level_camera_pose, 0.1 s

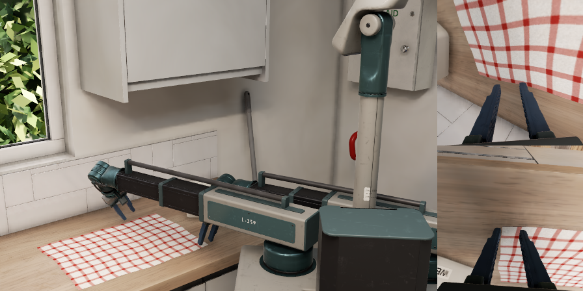R -46 803 1632, -25 91 34, -80 1 -61, 32. L -334 782 1807, 25 82 52, -67 53 -52, 32. Camera 1742, 0 28 96, 100 0 0
R488701658475591534420501439032 L417696702525582552433553448032

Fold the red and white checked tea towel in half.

R488701658475591533420501439032 L417695702
